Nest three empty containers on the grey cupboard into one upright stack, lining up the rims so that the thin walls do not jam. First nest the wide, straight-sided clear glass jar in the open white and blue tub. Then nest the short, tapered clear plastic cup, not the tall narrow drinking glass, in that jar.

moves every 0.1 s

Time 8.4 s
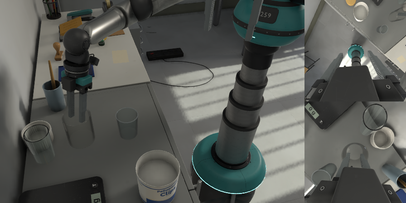C541 R444645399487597478414500551031e490588467 L542570386500600500413500550080e609522389

R500504500
R500503500
hold
R500500500
hold
R500500500500500500526
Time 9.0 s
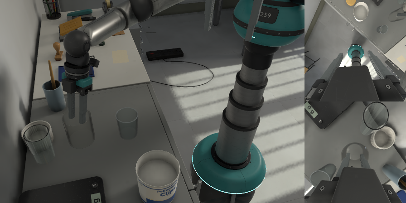C541 R444646399487597478414500551031e491588467 L542570386500600500413500550080e609522389

hold
R500501500
hold
hold
hold
hold
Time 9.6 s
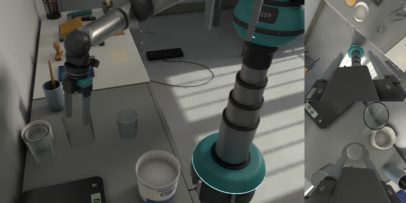C541 R444647399487597478414500551054e491588467 L542570386500600500413500550080e609522389

R500490500
R500478500
R501462497
R504453496
R510450491
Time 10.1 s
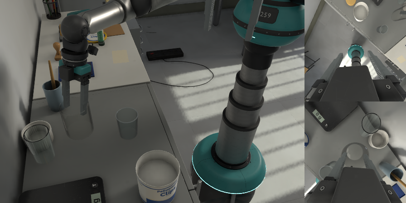C541 R445633398487597478414500551054e489583468 L542570386500600500413500550080e609522389

R516452486e498480493
R525459478
R533468473
R538480469
R540488468
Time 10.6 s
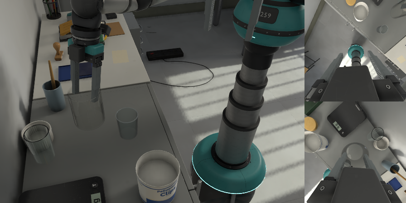C541 R460614386487597478414500551054e490576460 L542570386500600500413500550080e609522390

R542495467
R542500466
R542502466
R542502466499500500500
R542501466
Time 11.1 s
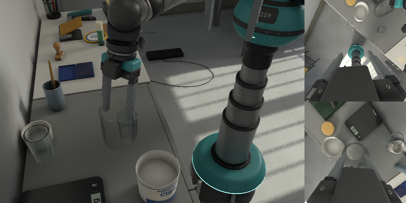C541 R480614370487597478414500551054e499577445 L542570386500600500413500550080e609522390

R541501467e522494472
R539501469
R535501473
R526500479500500501500
R517499486
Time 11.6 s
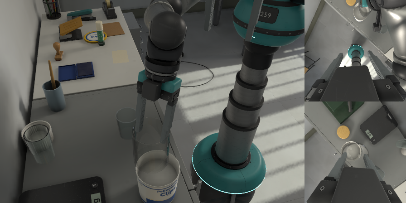C541 R502615353487597478414500551054e512574432 L542570386500600500413500550080e609522389

R508500494
hold
R500499500
hold
R501500500
R503509501
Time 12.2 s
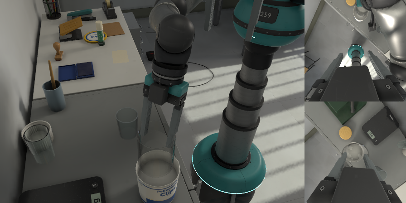C541 R504615351487597478414500551054e514574430 L542570386500600500413500550080e609522389

R504519502
R503528502
R501533501
R500535501
R500534501
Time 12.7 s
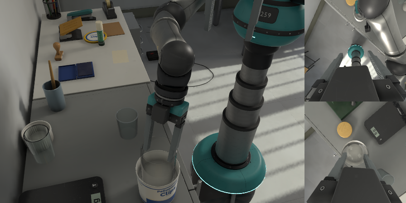C541 R505628352487597478414500551054e514583432 L542570386500600500413500550080e609522389

R500531500
R500527500
R500519500
R501513500
R501509500
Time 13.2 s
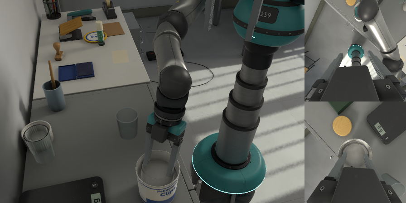C541 R505644352486597478414500551054e516588433 L542570386500600500413500550080e609522389

R500508501
R500504500
hold
hold
R500501501500500500490
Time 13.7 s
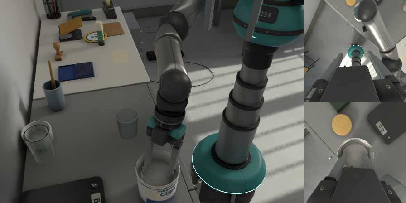C541 R505646352487597478414500551054e516589433 L542570386500600500413500550080e609522389

R500501501500500500490
R500501500500500500490
R500500500500500500476
R500499500
hold
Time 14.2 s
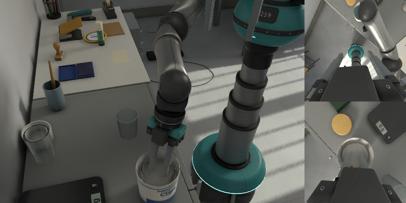C541 R505646352487597478414500551021e516590433 L542570386500600500413500550080e609522389

hold
hold
R500498500
R500489500
R499479502
R495469509e484488508
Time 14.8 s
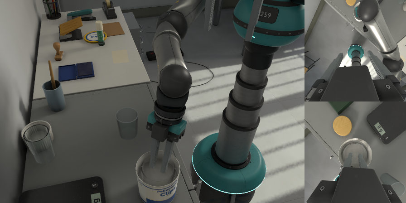C541 R505641352487597478414500551020e515588433 L542570386500600500413500550080e609522389

R492465518
R486472531
R482486542
R478498548
R478504549
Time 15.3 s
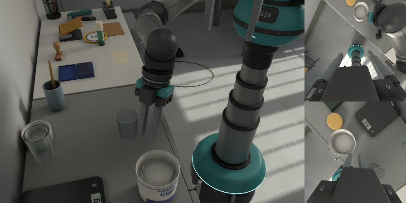C541 R498629367486596477414500551020e500588449 L542570386500600500413500550080e609522389

R478507549
R479507549
R479507547
R480510545
R482515539500500499500e491497543
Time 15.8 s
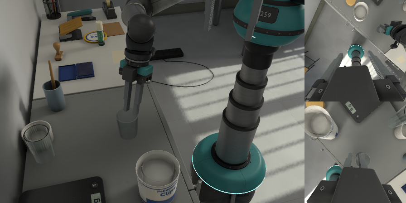C541 R485634396486596477414499551020e490590475 L542570386500600500413500550080e609522389

R486520532e494497536
R491521520
R496518509
R499510503
R500504501
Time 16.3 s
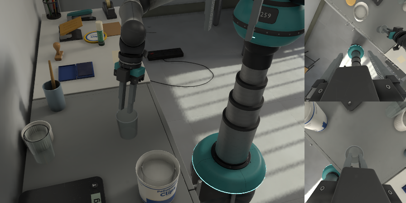C541 R481642405487597477414500551020e488591486 L542570386500600500413500550080e609522390

hold
hold
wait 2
R500501500
R500503500
R501505501
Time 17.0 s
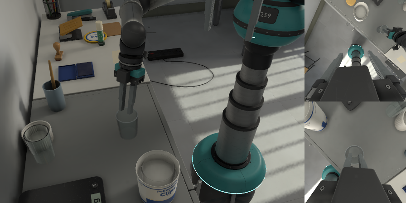C541 R481643405487597477414500551020e488591486 L542570386500600500413500550080e609522390

R501506501
R501506500
R500505500
R500505500
R501505501
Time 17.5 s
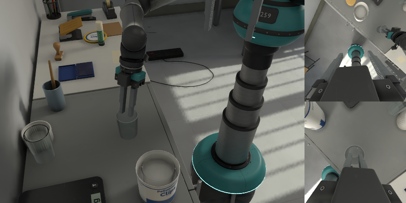C541 R481647405487597477414500551020e489592486 L542570386500600500413500550080e609522390

R501505500
R501505500
R501506500
R501506501
hold
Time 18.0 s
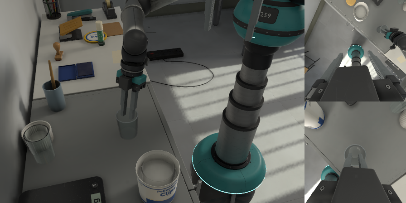C541 R482649406487597477414500551020e489593487 L542570386500600500413500550080e609522390

R500502500
hold
hold
hold
R500500500500500500518
hold
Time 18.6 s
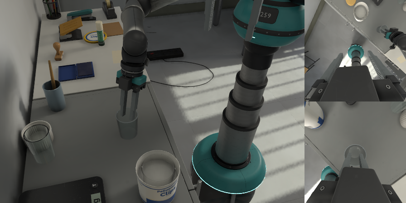C541 R482650406487597477414500551029e489593487 L542570386500600500413500550080e609522390

R500501500
hold
hold
R500491500
R500479500
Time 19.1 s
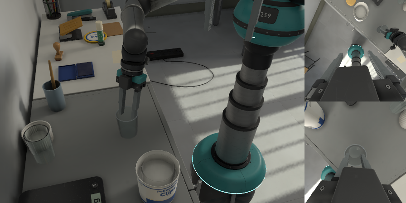C541 R482649406487597478414500551035e489593487 L542570386500600500413500550080e609522390

R500466498
R501459495
R504455490500499500500
R507455483501498500500
R511460474501497500500
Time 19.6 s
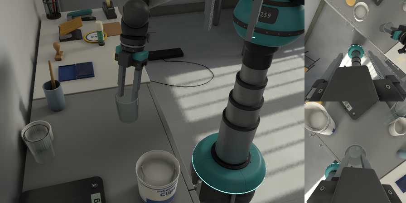C541 R484625400487597478413500549035e487587480 L542570386500600500413500550080e609522390

R514468466500496500500
R517478460500495500500
R518487456500495500500
R519495453500495500500
R519499453499495500500
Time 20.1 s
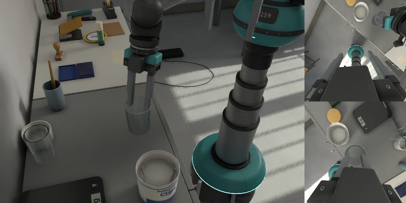C541 R493616380490597477409500542035e493583457 L542570386500600500413500550080e609522390

R520502453499495501500
R519503454499496501500
R518503457500497500500
R515502463500498500500
R511501472
